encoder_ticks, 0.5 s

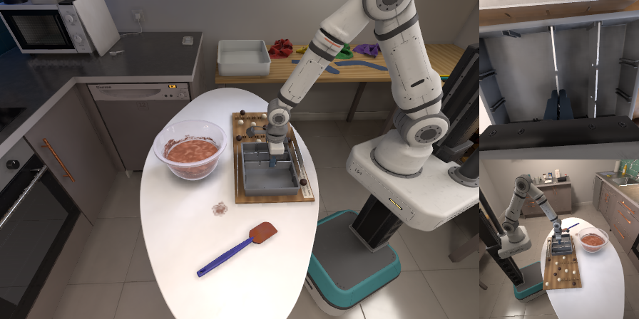R joints 32 31 125 0 25 -9, 421 -225 54, 0 0 -100, -40 -92 0, 1. Torso joints 532. Base. Camera 818 307 688, -32 -65 -69, -90 44 1
2411,2395,3466,2049,2331,1951,1,532,0,0,2048

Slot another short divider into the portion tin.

2411,2414,3466,2049,2313,1952,0,532,0,0,2048
